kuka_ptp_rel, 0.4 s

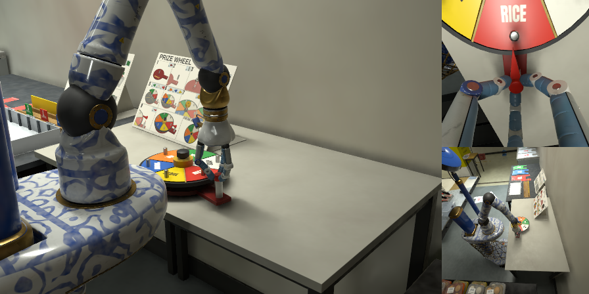R joints 5 23 1 133 0 22 39, 395 -21 79, 3 0 -100, 73 -68 2, 15, tips 0 -15 146, 15 7 146, -14 8 145. Torso joints 577. Base. Camera -429 -812 576, 68 64 -35, 68 -73 -2

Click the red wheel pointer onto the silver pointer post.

PTP_REL {A1 -0.08, A2 1.02, A3 -0.16, A4 0.05, A5 0.11, A6 -1.03, A7 0.32}
GRIP(0.1)
SET_thumb({thumb_x 0.0, thumb_y 7.1, thumb_z -4.1})
SET_index({index_x -7.4, index_y -3.9, index_z -7.3})
SET_middle({middle_x 8.2, middle_y -5.1, middle_z -7.1})
